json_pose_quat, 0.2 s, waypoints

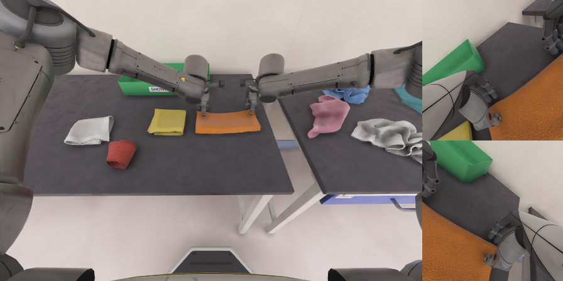R 718 -177 30, -14 0 -99, 99 0 -14, 34, tips 14 25 134, 25 76 135, 7 76 135, -11 76 131. L 712 30 29, -14 -1 -99, -99 0 14, 34, tips 14 -26 134, 25 -76 136, 6 -76 135, -11 -76 131. Base. Head 0 49. Camera 135 -1 482, 66 0 -75, 0 -100 0
{"right": {"position": [0.718, -0.177, 0.030], "rotation": [0.048, -0.705, -0.705, 0.051], "gripper": 0.034, "thumb": [0.014, 0.025, 0.134], "index": [0.025, 0.076, 0.135], "middle": [0.007, 0.076, 0.135], "ring": [-0.011, 0.076, 0.131]}, "left": {"position": [0.712, 0.030, 0.029], "rotation": [0.055, 0.705, -0.706, -0.047], "gripper": 0.034, "thumb": [0.014, -0.026, 0.134], "index": [0.025, -0.076, 0.136], "middle": [0.006, -0.076, 0.135], "ring": [-0.011, -0.076, 0.131]}, "base": [0.000, 0.000, 0.000], "head": [0.001, 0.850]}

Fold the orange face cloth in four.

{"right": {"position": [0.717, -0.176, 0.026], "rotation": [0.049, -0.705, -0.705, 0.051], "thumb": [0.015, 0.025, 0.134], "index": [0.025, 0.075, 0.135]}, "left": {"position": [0.710, 0.030, 0.025], "rotation": [0.052, 0.705, -0.705, -0.046], "ring": [-0.011, -0.077, 0.131]}, "head": [0.002, 0.849]}
